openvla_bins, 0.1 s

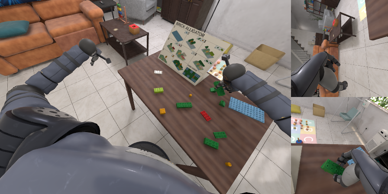R 469 -59 606, -4 32 95, 100 -2 5, 25, tips 15 25 124, 24 65 125, 6 66 125, -10 42 56, -22 42 51. L -350 -248 668, -56 35 75, -19 83 -53, 34, tips 15 -13 124, 15 -80 125, 6 -44 74, -10 -40 66, -21 -39 59. Base. Camera 572, 0 -54 -84

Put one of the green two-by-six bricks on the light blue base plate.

142 135 126 125 135 141 28 128 128 128 128 128 128 128 128 128 128 128 128 128 128 128 128 128 128 128 128 128 89 128 128 128 128 128 128 128 128 128 128 128 128 128 128 128 128 128 128
